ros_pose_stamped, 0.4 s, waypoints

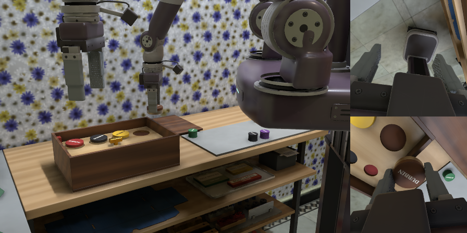R 420 -297 161, 0 -1 -100, 4 -100 1, 54. L 441 216 338, 0 0 -100, 0 -100 0, 94. Camera 176 853 484, 14 -95 -29, -99 -14 -1
right_pose: {position: {x: 0.4198, y: -0.2972, z: 0.1610}, orientation: {x: 1.000, y: 0.018, z: -0.002, w: 0.006}}
right_gripper: {position: 0.0544}
left_pose: {position: {x: 0.4412, y: 0.2157, z: 0.3384}, orientation: {x: -1.000, y: 0.000, z: 0.000, w: 0.001}}
left_gripper: {position: 0.0940}

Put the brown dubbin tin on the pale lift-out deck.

right_pose: {position: {x: 0.4640, y: -0.2707, z: 0.1241}, orientation: {x: 0.998, y: 0.070, z: 0.002, w: 0.002}}
right_gripper: {position: 0.0406}
left_pose: {position: {x: 0.4417, y: 0.2158, z: 0.3382}, orientation: {x: -1.000, y: -0.001, z: 0.001, w: 0.001}}
